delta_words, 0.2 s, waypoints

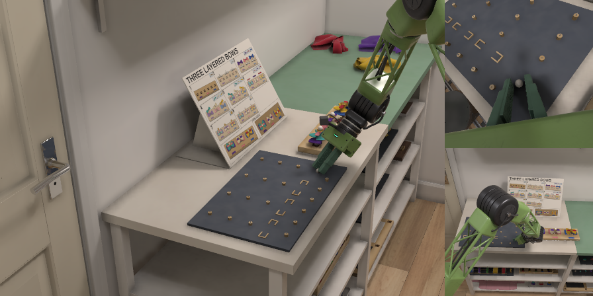R 243 896 1616, -61 74 -26, -40 0 92, 23. Base. Camera 910, -1 45 89, 100 3 0

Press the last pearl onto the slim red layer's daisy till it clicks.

R right 8 up 10 away 3 tipaway 0 open 1 B500500500
